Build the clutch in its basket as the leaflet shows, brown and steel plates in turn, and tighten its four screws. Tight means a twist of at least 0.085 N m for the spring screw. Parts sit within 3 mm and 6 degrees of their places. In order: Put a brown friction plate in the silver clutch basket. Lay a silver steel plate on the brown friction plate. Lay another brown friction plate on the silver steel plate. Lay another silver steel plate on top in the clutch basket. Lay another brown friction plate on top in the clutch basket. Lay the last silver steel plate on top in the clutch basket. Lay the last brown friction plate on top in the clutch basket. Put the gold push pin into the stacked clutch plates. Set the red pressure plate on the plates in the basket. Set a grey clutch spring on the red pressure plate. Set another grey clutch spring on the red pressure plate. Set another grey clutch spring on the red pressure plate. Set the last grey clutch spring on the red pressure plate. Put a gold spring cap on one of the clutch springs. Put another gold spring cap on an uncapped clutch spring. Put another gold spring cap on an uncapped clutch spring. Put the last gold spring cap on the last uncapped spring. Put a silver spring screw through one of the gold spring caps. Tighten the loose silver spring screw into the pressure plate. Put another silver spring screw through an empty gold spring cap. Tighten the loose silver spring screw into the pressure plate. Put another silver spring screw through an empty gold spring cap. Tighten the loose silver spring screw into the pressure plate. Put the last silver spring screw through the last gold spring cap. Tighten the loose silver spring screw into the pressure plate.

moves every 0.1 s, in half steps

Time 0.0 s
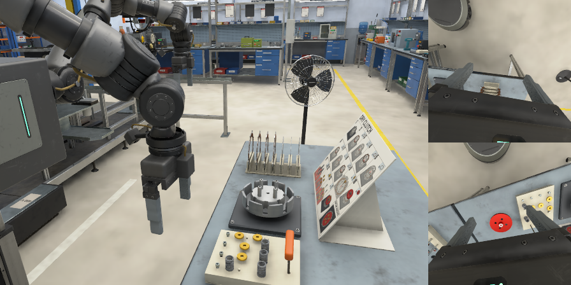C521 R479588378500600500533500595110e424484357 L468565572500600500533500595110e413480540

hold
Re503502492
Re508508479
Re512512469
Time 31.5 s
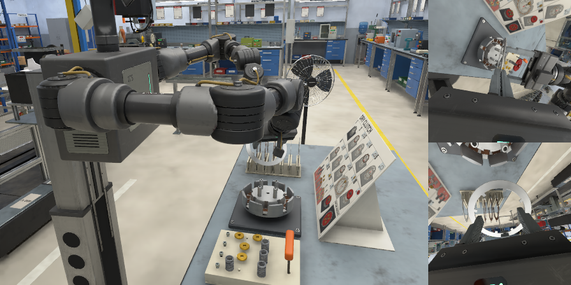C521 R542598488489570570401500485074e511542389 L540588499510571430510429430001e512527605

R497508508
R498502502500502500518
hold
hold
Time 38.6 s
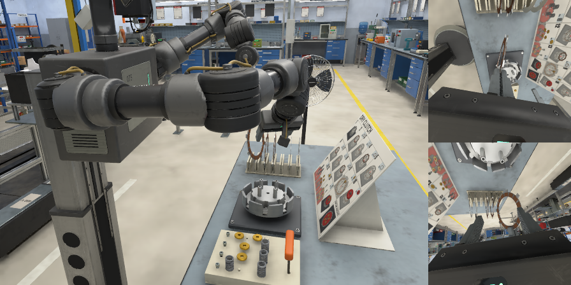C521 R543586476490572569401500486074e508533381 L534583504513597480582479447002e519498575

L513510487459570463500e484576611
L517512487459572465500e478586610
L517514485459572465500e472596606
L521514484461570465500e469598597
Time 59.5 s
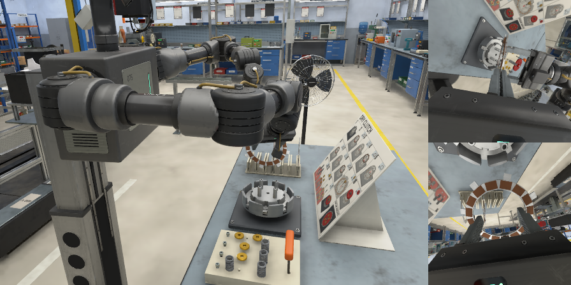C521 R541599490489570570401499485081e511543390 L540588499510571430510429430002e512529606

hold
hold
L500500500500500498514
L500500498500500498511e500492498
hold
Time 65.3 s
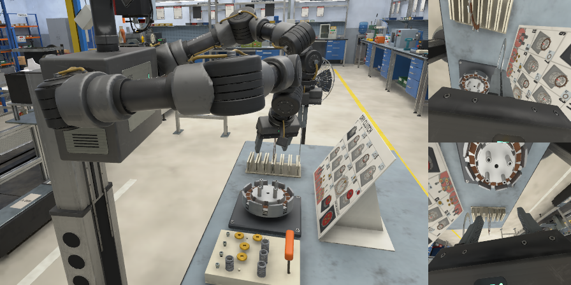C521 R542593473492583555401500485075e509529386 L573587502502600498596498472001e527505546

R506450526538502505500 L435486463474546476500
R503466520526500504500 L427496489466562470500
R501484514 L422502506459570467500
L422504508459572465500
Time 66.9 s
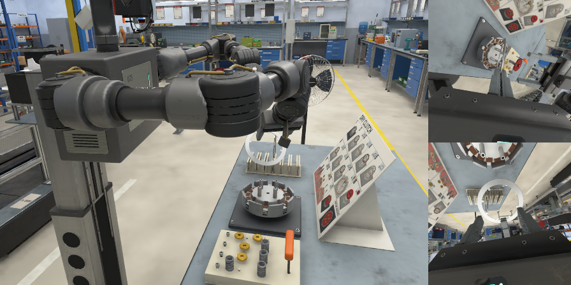C521 R543586477490571570401500486075e508535380 L540588498510571430510429430001e512528605

hold
hold
hold
hold
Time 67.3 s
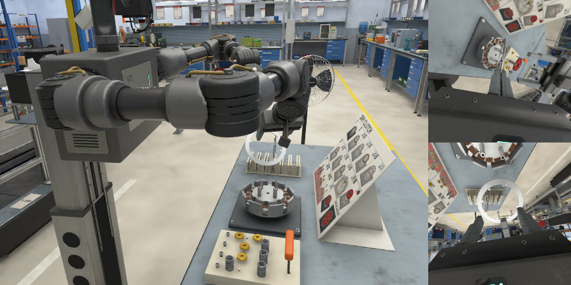C521 R543586477490571570401500486075e508535380 L540588498510571430510429430001e512528605

hold
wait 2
R496508506
R495516516
R493534535
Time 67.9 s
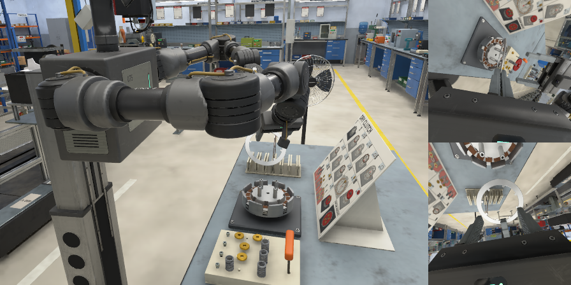C521 R543587478490571570401500486075e508536381 L540588498510571430510429430001e512528605

R491546547e514526531
R490554553e515532537
R492550549502502500500e510534531
R493536535
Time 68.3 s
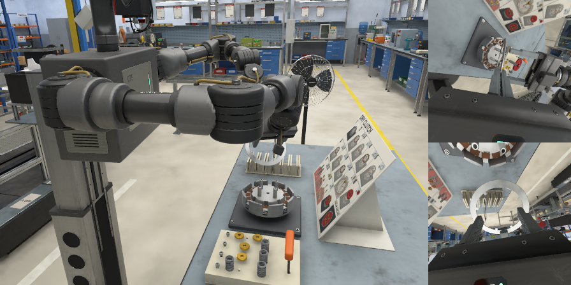C521 R542596487490571570401500486075e511541388 L540589499510571430510429430001e512528605

R496520520
R498508506500500500500 L498498498
R498504502500500500518
hold
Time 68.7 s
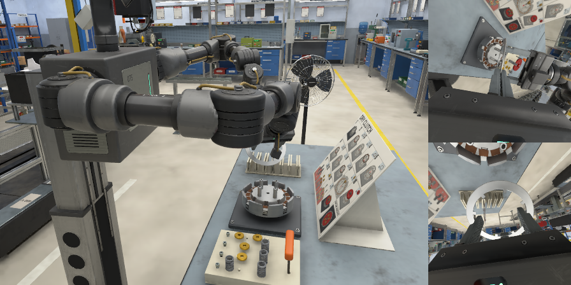C521 R541599490490570571401500486075e511543389 L540588498510571430510429430001e512528605

hold
hold
hold
hold
L500500500500500500514
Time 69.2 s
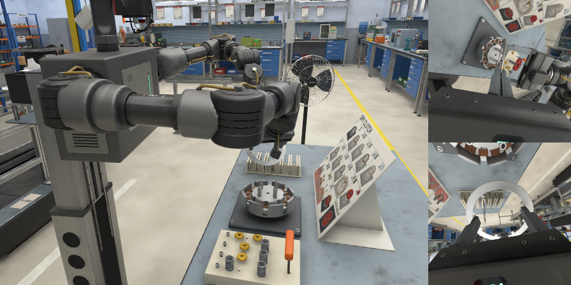C521 R541599490490570571401500486089e511544389 L540588498510571430510429430001e512528605

L500500500500500500513
hold
hold
L498498500
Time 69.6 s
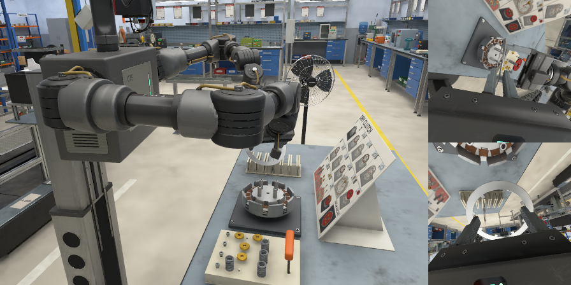C521 R541599490490570571401500486089e511544389 L540588498510571430510429430014e512528605

L497492508
L497482518
L501474538504492504500
R500500500498500500500 L506472554509484509500
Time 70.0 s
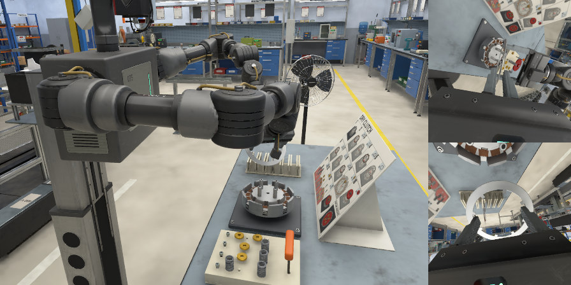C521 R541599490490570571401500486089e511544389 L540585503511572431513430429014e510526608

R500504494494500498500 L517484567517468517500
R499510484486500499500 L527502572526456522500e490460499
R499522466472500496500 L538520573532444528500e505456484
R500532452459500493500 L542526575534438532500e517456465
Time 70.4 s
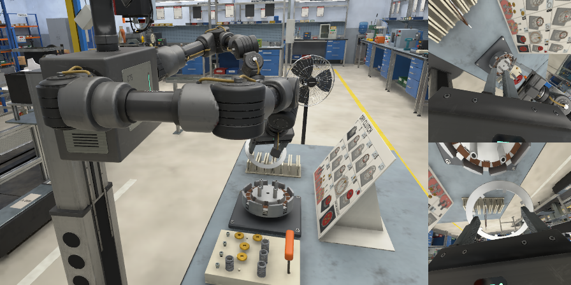C521 R541602486491578562401500486089e512540391 L546586516517583448543446428014e507520609

R500540442451500492500 L544530577537436533500e525460458
R498542440447500492500 L542530579537436533500
R498540440447500492500 L540532579536436531500
R498538440447500492500 L536536578536436531500
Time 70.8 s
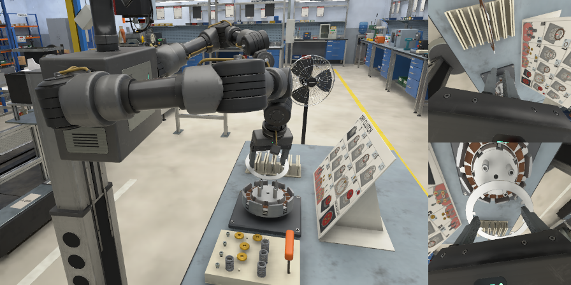C521 R541610475496594533401500486089e513531399 L553591531514596475579474444014e511514601

R500536440447498492500 L534546574536438531500
R500534440449498494500 L531552568534444530500
R499524454462500495500 L524544552528456522500
R498516468474500496500 L517528537519470515500e523494456
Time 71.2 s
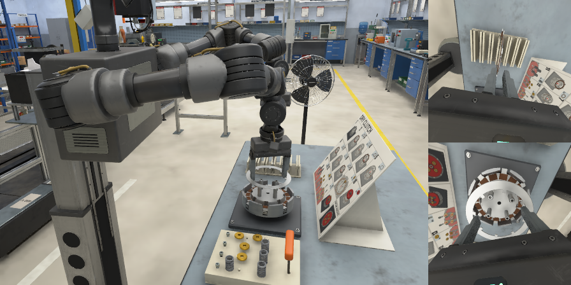C521 R540616465499600505401500486089e514527410 L559600543502600497596498471014e519514590

R499506484486500497500 Le510488473
L500502506504494502500
hold
hold
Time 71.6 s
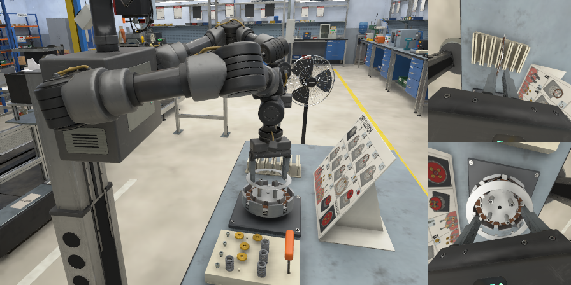C521 R540616463500600500401500486089e514526413 L559600544500600500597500476014e520512587

hold
hold
hold
R498500500
R498502500 L498502498
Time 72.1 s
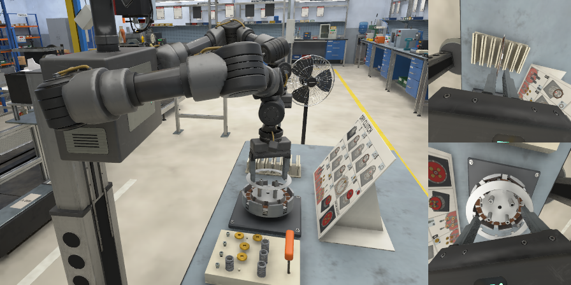C521 R540616463500600500401500486089e514526413 L559600544500600500597500476014e520512587

R500508500 L498508498
R500518500498502500500 L498518498
R500530500 L500530500
R500538500 L500540500
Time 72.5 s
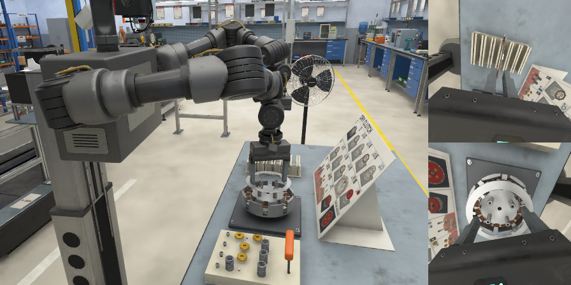C521 R540619464500600499401500486089e514528414 L559603544500600500597500476014e521514587

R500542500e503520508 L500544500
R500538500e502518504 L500538500
R500528500 L498528500
R498516500 L498516500
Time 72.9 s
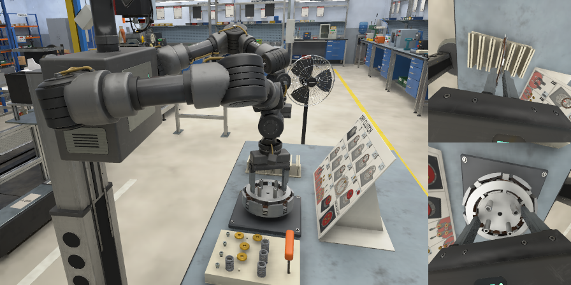C521 R540627464500600499401500487089e515532415 L559611544500600500597500476014e522519587

R498506500
R500500500500500500490 L500500500500502500486
R500498500500498500490
R500500500500500500490
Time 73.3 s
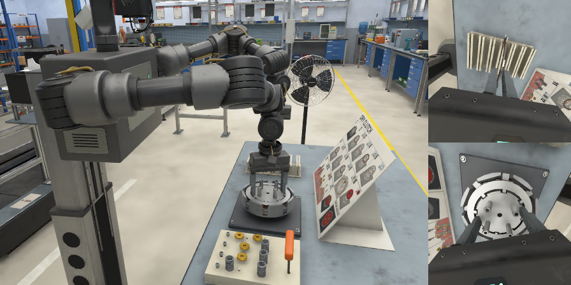C521 R540627464500600499401500486079e515533415 L559612544500600500597500475005e522519587

R500500500500500500495
hold
hold
R500494498 L500494498
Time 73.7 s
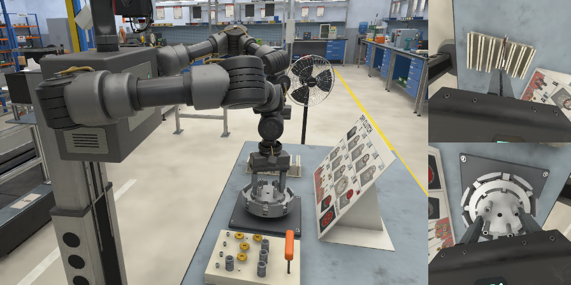C521 R540627464500600499401500486074e515533415 L559612544500600500597500475002e522519587

R500486500 L498482494
R500464500504500500500 L497458488
R498440504508500499500 L495432480
R501418508518500503500 L489418465
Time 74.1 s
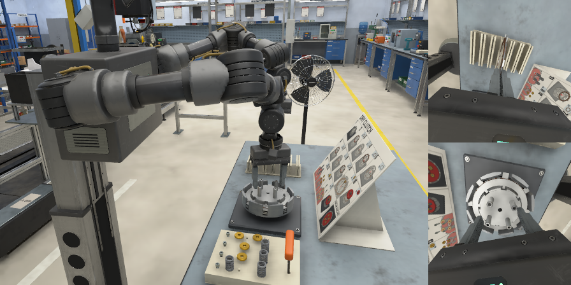C521 R541620464500600503401500486074e514529413 L559603542500600500597500475002e521516586

R501406518531500506500 L486416445e493434464
R504410524543500507500 L480428421e500430442
R506416530551500508500 L476440393e506438423
R508426529555500510500 L469450374e514458415
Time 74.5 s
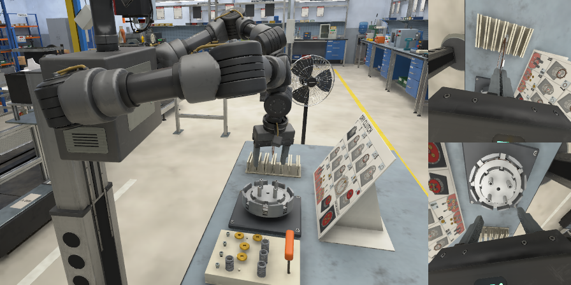C521 R541603469496596529401500486074e512524399 L555590526500600500597500475002e521504577

R509428533559500510500 L468456366
R508430531557500508500 L467464380494508496500
R506432532555500508500 L467472402487520489500
R506442526545500507500 L467484434479538482500
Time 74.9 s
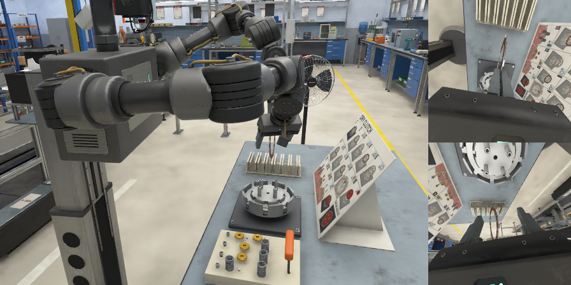C521 R543590474491579561401500486074e509530385 L548584504504600496594494467002e523499563

R504458522533500506500 L467494464468556472500
R501476514520500502500 L471504486462566469500
R501490508 L476508496459570465500
L480512496459572465500
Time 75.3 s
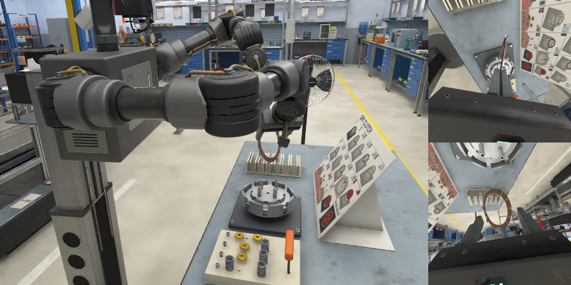C521 R543586477490571570401500486074e508535380 L543584501517593468570466437002e520504579

L483512493459572463500
L485514491461570465500
L489514493461568465500
L491514493466558470500
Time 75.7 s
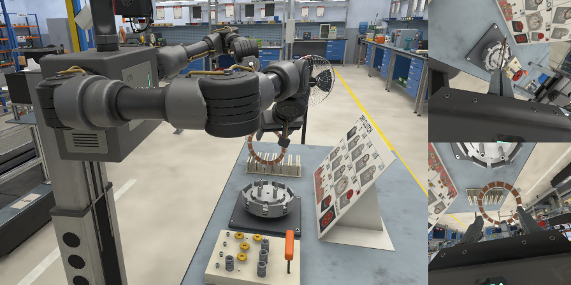C521 R543586477490571570401500486074e508535380 L540587499514578439527438427002e515520599

L498510496474544478500
L500506498485526487500
hold
hold
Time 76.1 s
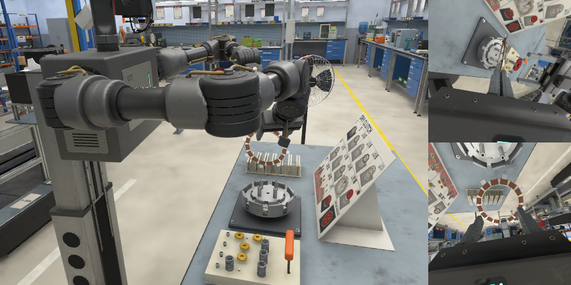C521 R543586477490571570401500486074e508535380 L540588499510571430510429430002e512528605

hold
hold
R500500502
hold
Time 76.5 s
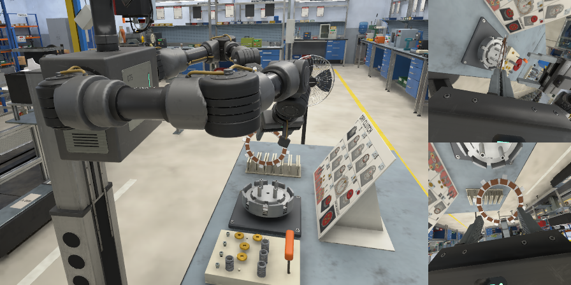C521 R543586477490571570401500486074e508535380 L540588499510571430510429430002e512528605

hold
L498500498500500498500
hold
hold
R497506508
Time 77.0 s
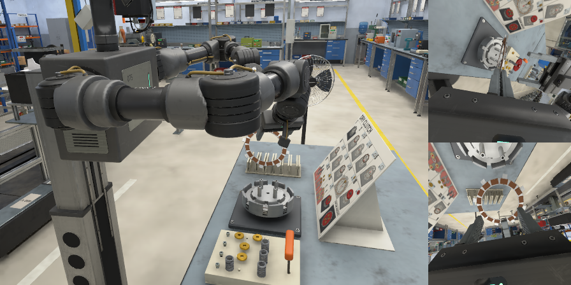C521 R543586477490571570401500486074e508535380 L540588499510571430510429430002e512529605

R495516516
R492534533
R491548545
R492554551e513530537
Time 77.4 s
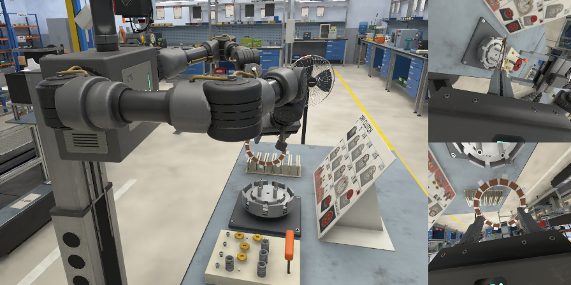C521 R542591482490571570401500486074e509539384 L540588499510571430510429430002e512529605

R492548549
R495534535 L500498500
R496520520
R500508506
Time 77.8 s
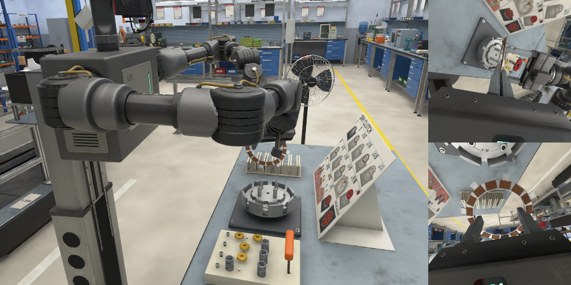C521 R541598489490571570401500486074e511543389 L540588499510571430510429430002e512528605

R498502502500500500518
hold
hold
hold
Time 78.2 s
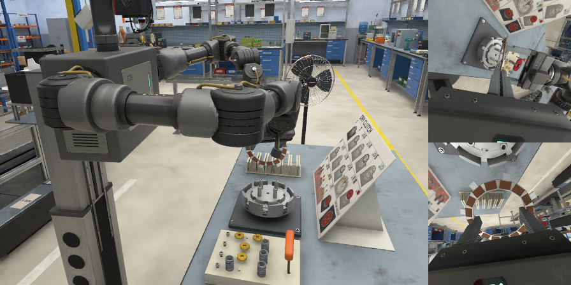C521 R541599489490571570401500486088e511543390 L540588499510571430510429430002e512528605

hold
hold
L500500500500500500514
L500500500500500500511
hold
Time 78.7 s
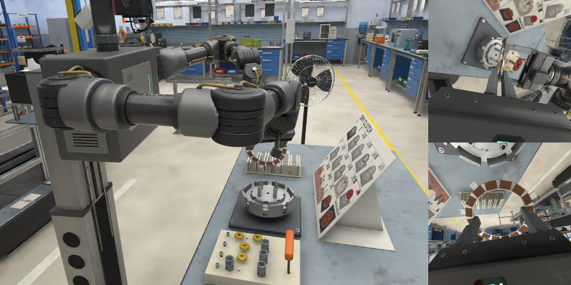C521 R541599489490571570401500486089e511543390 L540588499510571430510429430014e512528605

hold
L498498502500500500532
L497490508
L498480520500498502500e483484515
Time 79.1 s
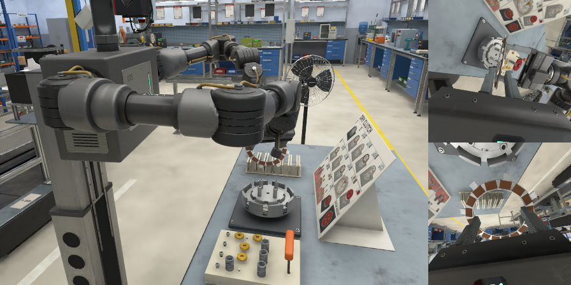C521 R541599489490571570401500486089e511543390 L540587500510571430510429430029e512528606

L499472540506492504500e475472520
R500500498 L504472556513484509500e473464518
R499504492494500498500 L513490563525472516500
R499512484486500497500 L523510562536460523500
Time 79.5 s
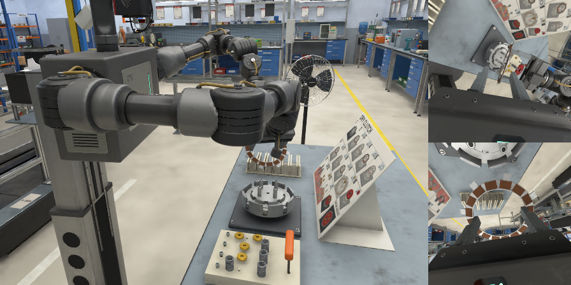C521 R541599489490572568401500486089e511543390 L541584510513578439524438425045e507523609

R500522468472500496500 L529524560544452527500
R499534454460500495500 L531530560546448529500
R500540444451500494500 L529532564548446530500
R496542442449500492500 L527530564548446528500
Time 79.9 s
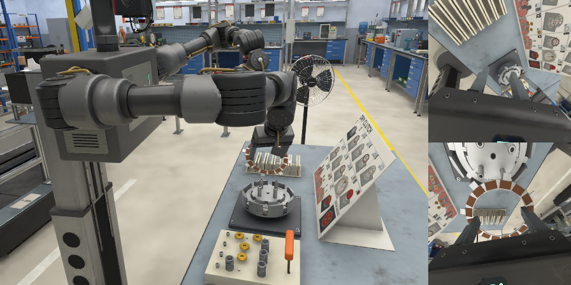C521 R541606480493588548401499486089e512536394 L547589521512594469558468425045e512514600

R497542438447500490500 L527528562546448529500e540460417
R497540438447500492500 L522526556544452527500e538466417
R499536438447500492500 L517518545536462521500e529470428
R500532442449500492500 L512512531525474514500e518472445
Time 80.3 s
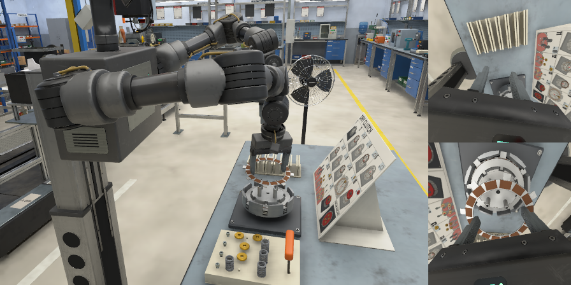C521 R541613469498599516401500486089e513528404 L551593531502600496580496440045e519508586

R497526456459498493500 Le508480467
R496518470474500496500
R499508486486500499500 L498500502502498500500
R499502492
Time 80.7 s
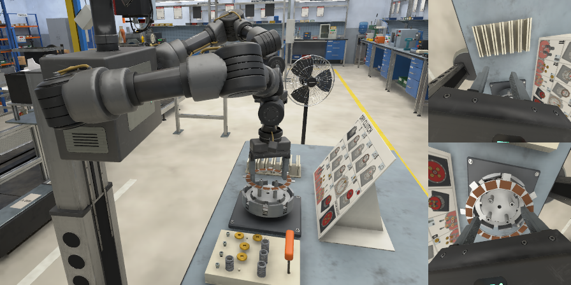C521 R540616464500600500401500486089e514526412 L551594533500600500583500444045e520505582

hold
hold
hold
hold
hold
